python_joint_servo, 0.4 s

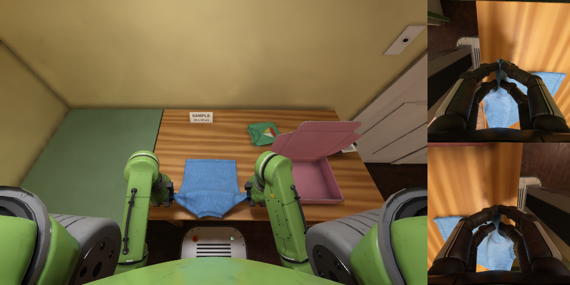R joints -13 -67 74 107 113 156 -54, 258 -156 109, -4 -1 -100, -100 1 4, 0, tips 18 -5 147, 18 4 147, -18 4 147, -18 -11 146. L joints -4 -68 72 109 68 -157 -108, 258 184 110, -4 0 -100, 100 1 -4, 0, tips 19 10 147, 18 -6 147, -18 -7 147, -18 8 147. Torso joints 715. Base. Head 0 57. Camera 100 0 748, 54 0 -84, 0 -100 0
right.servo_j([-0.222, -1.176, 1.286, 1.866, 1.979, 2.721, -0.937])
right.gripper.move(0.000)
right.move_thumb(0.018, -0.005, 0.147)
right.move_index(0.018, 0.004, 0.147)
right.move_middle(-0.018, 0.004, 0.147)
right.move_ring(-0.018, -0.011, 0.146)
left.servo_j([-0.073, -1.179, 1.264, 1.897, 1.184, -2.736, -1.881])
left.gripper.move(0.000)
left.move_thumb(0.019, 0.010, 0.147)
left.move_index(0.018, -0.006, 0.147)
left.move_middle(-0.018, -0.007, 0.147)
left.move_ring(-0.018, 0.008, 0.147)
torso.move(0.715)
base.move(0.000, 0.000, 0.000)
head.move(0.000, 0.998)

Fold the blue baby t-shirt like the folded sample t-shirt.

right.servo_j([-0.264, -1.156, 1.027, 2.088, 1.905, 2.823, -0.980])
right.move_thumb(0.018, 0.024, 0.127)
right.move_index(0.018, -0.035, 0.117)
right.move_middle(-0.018, -0.037, 0.116)
right.move_ring(-0.018, 0.029, 0.119)
left.servo_j([-0.093, -1.174, 1.033, 2.094, 1.288, -2.835, -1.764])
left.move_thumb(0.019, -0.021, 0.128)
left.move_index(0.018, 0.037, 0.116)
left.move_middle(-0.018, 0.034, 0.116)
left.move_ring(-0.018, -0.033, 0.117)
head.move(0.002, 0.998)
